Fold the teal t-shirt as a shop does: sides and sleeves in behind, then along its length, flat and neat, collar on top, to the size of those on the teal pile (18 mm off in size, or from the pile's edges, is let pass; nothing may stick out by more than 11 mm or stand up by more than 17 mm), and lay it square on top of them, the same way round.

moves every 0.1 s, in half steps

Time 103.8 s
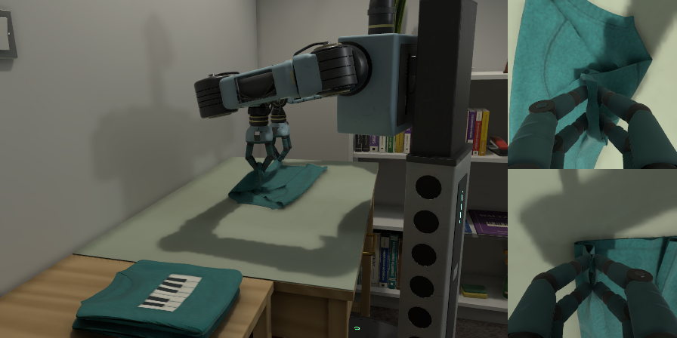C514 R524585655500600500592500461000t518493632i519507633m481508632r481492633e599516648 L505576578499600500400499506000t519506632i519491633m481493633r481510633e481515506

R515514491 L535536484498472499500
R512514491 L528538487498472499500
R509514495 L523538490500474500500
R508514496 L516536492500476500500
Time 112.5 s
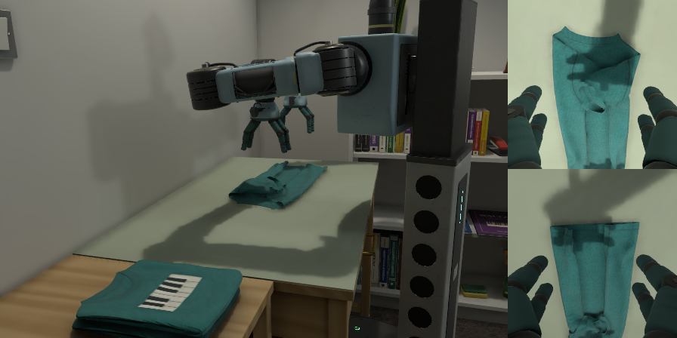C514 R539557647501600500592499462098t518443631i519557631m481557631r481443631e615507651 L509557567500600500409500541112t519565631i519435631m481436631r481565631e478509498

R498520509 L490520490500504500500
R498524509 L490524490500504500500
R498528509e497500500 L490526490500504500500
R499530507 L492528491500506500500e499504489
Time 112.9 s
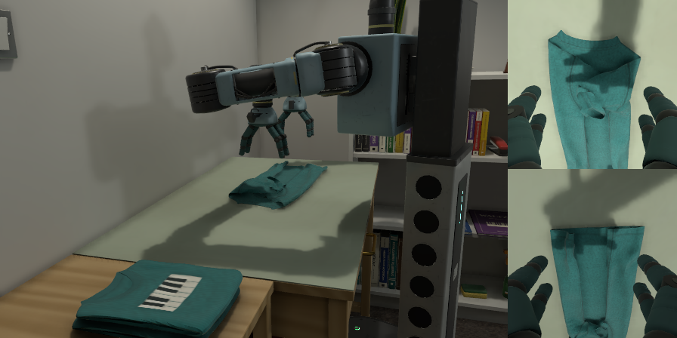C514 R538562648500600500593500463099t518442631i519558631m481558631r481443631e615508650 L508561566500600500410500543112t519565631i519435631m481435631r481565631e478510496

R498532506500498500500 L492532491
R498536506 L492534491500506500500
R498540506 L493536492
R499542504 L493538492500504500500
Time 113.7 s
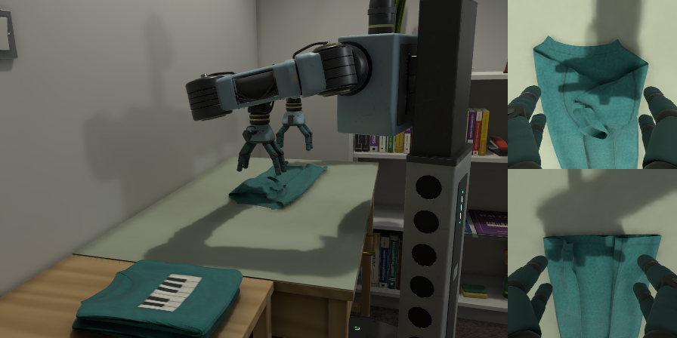C514 R538575651500600500593500464099t518442631i519558631m481558631r481443631e614510650 L506574565500600500412501548112t519565631i519435631m481435631r481565631e478514494

R500546503 L498544496502504501500
R500546500 L498542496502504501500
R500542500499498502500 L500540497502504501500
R501540498 L500538497500504500500
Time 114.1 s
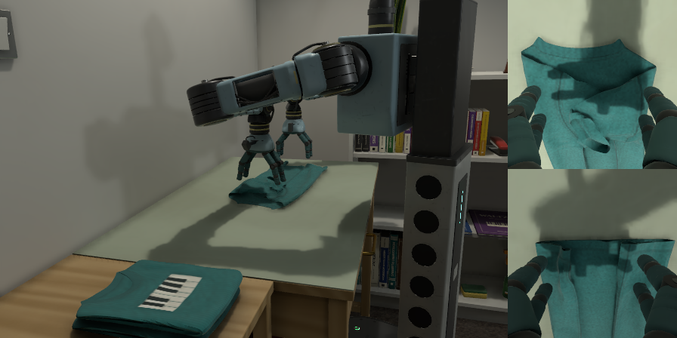C514 R538583651500600500594500465099t518442631i519558631m481558631r481443631e613513650 L505581564500600500413500550112t519565631i519435631m481435631r481565631e479517493

R501536498 L500536497
R501534498 L500532497500502500500
R504526498 L500526497
R505518496 L502522497
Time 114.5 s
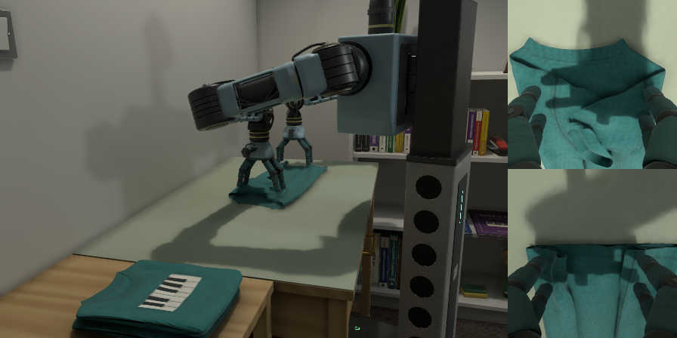C514 R538588651500600500594500465099t518442631i519558631m481558631r481443631e613515649 L505586564500600499414500551112t519565631i519435631m481435631r481565631e479519493

R509514495 L502520497
R512516491 L501522498
R513516493 L501524498
R513516493 L501524498
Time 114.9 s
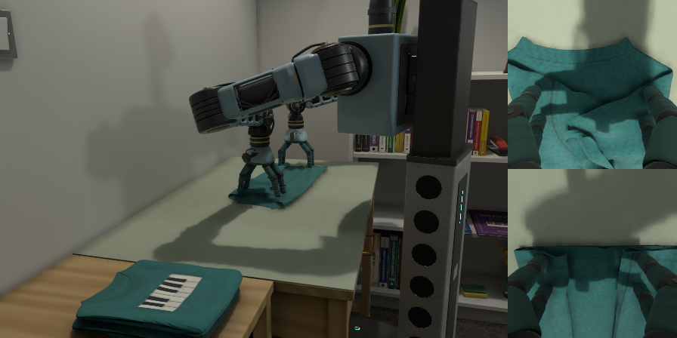C514 R540591650500600500594500465099t518442631i519558631m481558631r481443631e614515649 L505590564500600499414500551112t519565631i519435631m481435631r481565631e480521493

R512514494 L501522498
R511514493 L500520497
hold
hold
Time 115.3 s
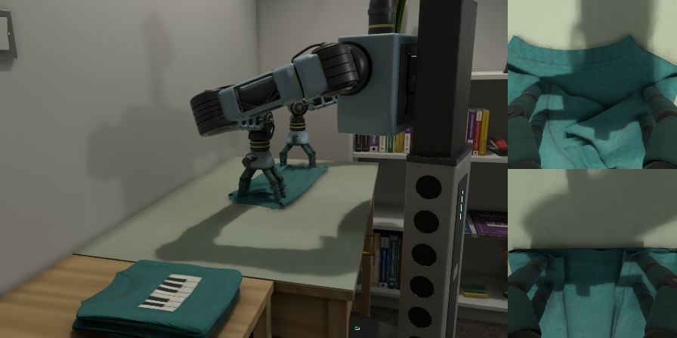C514 R541592650500600500594500465099t518442631i519558631m481558631r481442631e615516649 L505593564500600500414500551112t519565631i519435631m481435631r481565631e480522494

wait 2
L501500498
hold
L501500496500498500500
Rr500499500 L499500494500496500500
L499500492500494500500
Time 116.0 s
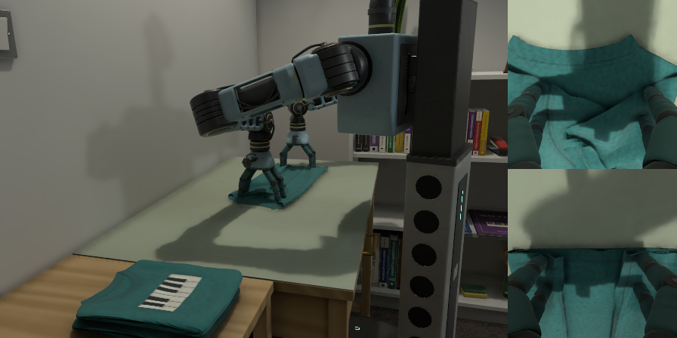C514 R541593650500600500594500465100t518442631i519558631m481558631r481442631e615516649 L505593564500600500413500550112t519565631i519435631m481435631r481565631e480522493

L499500489500492500500
L498500486500490500500r500499501
L498500486500488500500
L497500485500486500500
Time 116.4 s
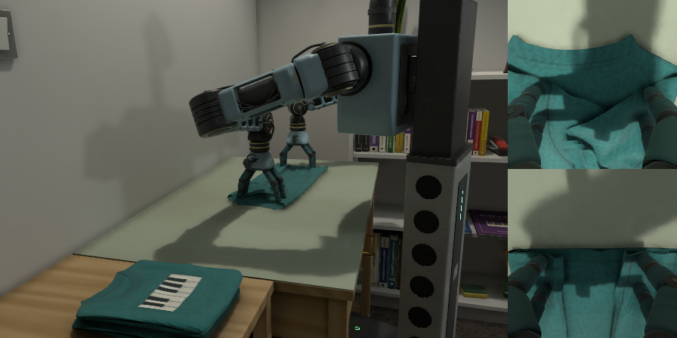C514 R541593650500600500594500465100t518442631i519558631m481558631r481441631e615516649 L505593562500600500411500545112t519565631i519435631m481435631r481565631e480523492

Rr500501500 L497500485500486500500
L497500485500488500500
L498500486500488500500
Rt501500499i500501499 L499500489500490500500
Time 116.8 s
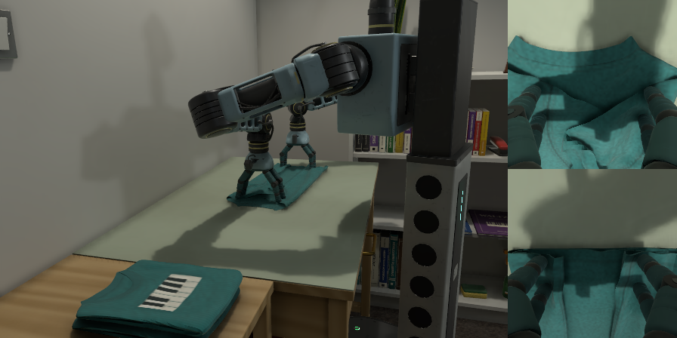C514 R541593650500600500594500465100t518442631i519558631m481558631r481442631e615516649 L504593560500600500408500539112t519565631i519435631m481435631r481565632e480523489

L499500489500492500500
Rm500501499
Lr500500499
L500500497500498500500
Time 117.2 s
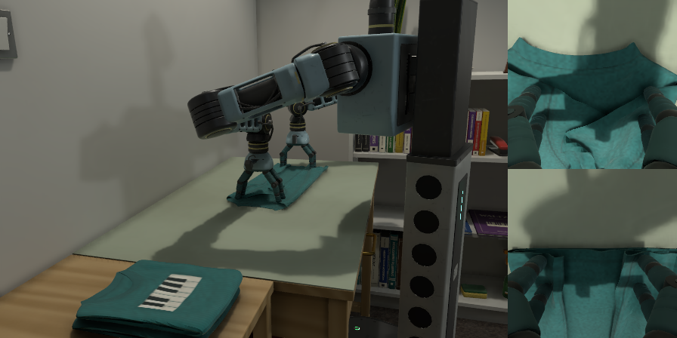C514 R541593650500600500594500465100t519442630i519558630m481558631r481442631e615516649 L504593559500600500407500536112t519565631i519435631m481435631r481565631e480523488

Rt500500501 L501500498
Ri500500501
Rt499500501
Rm500500501
L501490498i500500501r500500501
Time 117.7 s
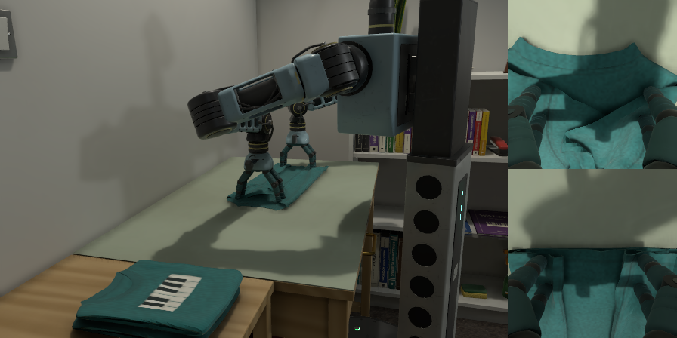C514 R541593650500600500594500465100t519442631i519558631m481558631r481442631e615516649 L504593559500600500407500536112t519565631i519435631m481435631r481565631e480523488

L503474500
L503458502
L507444508i500500499
L513440515500504500500i500500499
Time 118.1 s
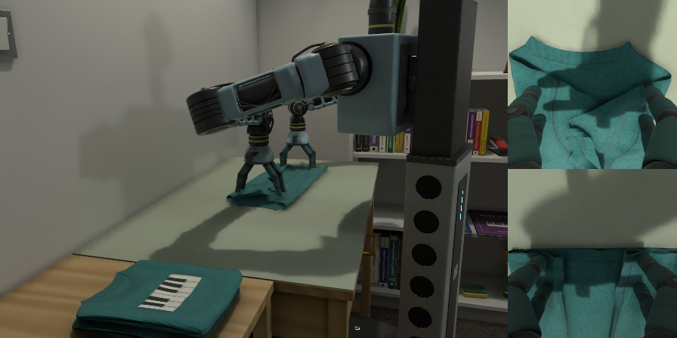C514 R541593650500600500594500465100t518442631i519558631m481558631r481442631e615516649 L504586560500600500407500536112t519565631i519435631m481435631r481565631e479521488

L518440522500512500500
L525444530500520500500
L530452536500524500500
L532462540500524500500e503478555
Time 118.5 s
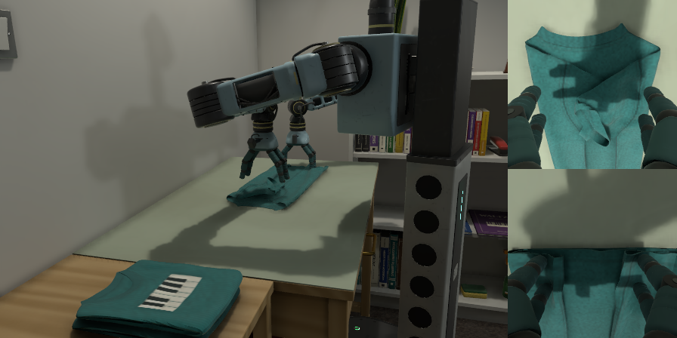C514 R541593650500600500594500465100t518442631i519558631m481558631r481442631e615516649 L508578565500600500411500545112t519565631i519435631m481435631r481565632e479518493

L534470541500524500500e505484555
L525480532500532500500
Rt500501499 L518488519500548500500
L507496508500566500500
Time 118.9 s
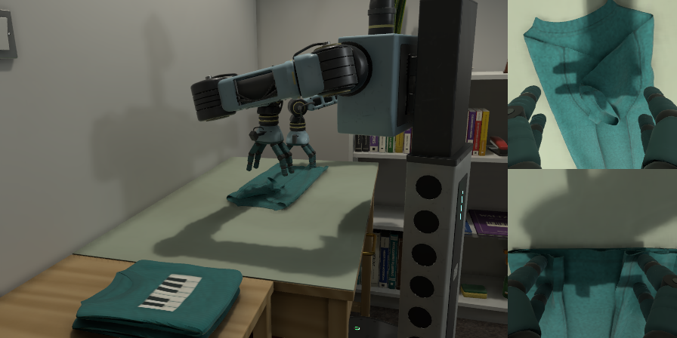C514 R541593650500600500594500465100t518442631i519558631m481558631r481442631e615516649 L512575570500600499421500562112t519565631i519435631m481435631r481565632e480515501

Rm500500499 L504498501501584498500
L501500498501598498500
Ri500500499 L501500498501610498500
Rt500500501 L500500497500620500500
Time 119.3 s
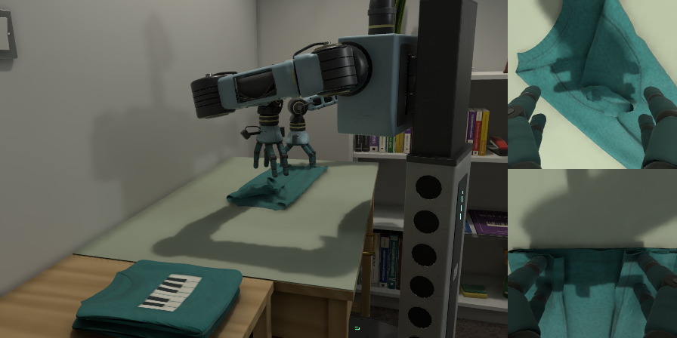C514 R541593650500600500594500465099t518442630i519558631m481558631r481442631e615516649 L512575570500600500465500594112t519565631i519435631m481435631r481565632e479514501

L500498497500628500500
L500498497500634500500
R501500498 L501498498500636500500
Ri500500501m500500501 L501500498501634498500
